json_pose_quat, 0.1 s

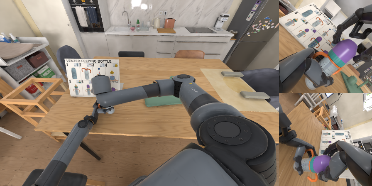R 603 -66 166, 23 -36 -90, 85 53 0, 57, tips 14 9 123, 27 82 125, 6 83 125, -14 43 57. L 605 -81 67, 2 -99 -13, -100 -2 -1, 48, tips 18 -13 123, 26 -77 125, 6 -78 125, -15 -79 121. Head -30 45. Camera 121 -41 618, 62 -35 -70, -50 -87 0
{"right": {"position": [0.603, -0.066, 0.166], "rotation": [0.191, 0.472, 0.854, -0.108], "gripper": 0.057, "thumb": [0.014, 0.009, 0.123], "index": [0.027, 0.082, 0.125], "middle": [0.006, 0.083, 0.125], "ring": [-0.014, 0.043, 0.057]}, "left": {"position": [0.605, -0.081, 0.067], "rotation": [0.462, 0.533, -0.528, 0.473], "gripper": 0.048, "thumb": [0.018, -0.013, 0.123], "index": [0.026, -0.077, 0.125], "middle": [0.006, -0.078, 0.125], "ring": [-0.015, -0.079, 0.121]}, "head": [-0.521, 0.780]}

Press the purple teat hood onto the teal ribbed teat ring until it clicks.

{"right": {"position": [0.600, -0.063, 0.183], "rotation": [0.191, 0.472, 0.854, -0.109], "gripper": 0.075, "thumb": [0.016, -0.001, 0.123], "index": [0.028, 0.092, 0.125], "middle": [0.006, 0.094, 0.125], "ring": [-0.014, 0.042, 0.061]}, "left": {"rotation": [0.463, 0.533, -0.527, 0.473], "gripper": 0.053, "thumb": [0.018, -0.011, 0.123], "index": [0.026, -0.081, 0.125], "middle": [0.006, -0.082, 0.125], "ring": [-0.015, -0.083, 0.121]}, "head": [-0.519, 0.780]}
